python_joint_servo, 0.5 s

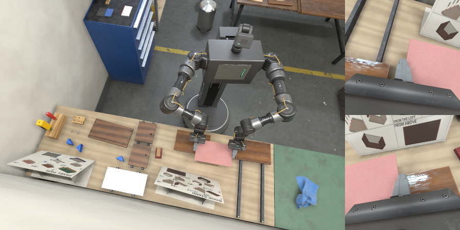R joints 94 30 -112 110 -70 -41 -2, 601 -236 108, 60 -11 -80, -17 -99 1, 0. L joints 94 7 -112 89 -57 -31 -20, 646 35 110, 60 -9 -80, -16 -99 -1, 0. Torso joints 735. Base. Camera 954 -408 1518, -40 1 -92, -2 100 1
right.servo_j([1.642, 0.517, -1.957, 1.916, -1.215, -0.709, -0.028])
right.gripper.move(0.000)
left.servo_j([1.640, 0.118, -1.959, 1.556, -0.999, -0.548, -0.342])
left.gripper.move(0.000)
torso.move(0.735)
base.move(0.000, 0.000, 0.000)

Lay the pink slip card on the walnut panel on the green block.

right.servo_j([1.658, 0.843, -1.977, 2.159, -1.151, -0.781, -0.171])
left.servo_j([1.629, -0.124, -1.903, 1.534, -1.170, -0.572, -0.104])
torso.move(0.734)
